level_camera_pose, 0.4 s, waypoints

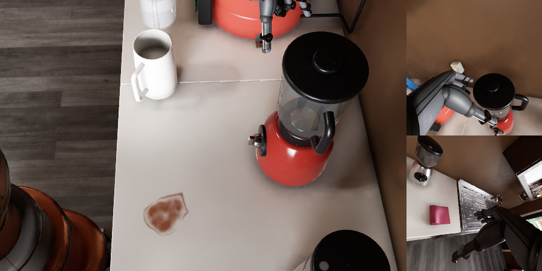R -237 589 55, 0 100 0, 73 0 -68, 81, tips 13 -10 103, 18 89 104, 3 90 105, -11 90 102. L 131 558 479, 36 86 -35, -70 0 -71, 61, tips 13 11 103, 13 -89 104, 5 -37 62, -8 -34 55. Camera 1014, 0 89 46, 100 0 0
R441647264500600500573500432081t500500500i500500500m500500500r500500500 L533639370536586465430500429061t500500500i500500500m500500500r500500500

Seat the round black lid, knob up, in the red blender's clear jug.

L525639370535587464430499429061t501500499
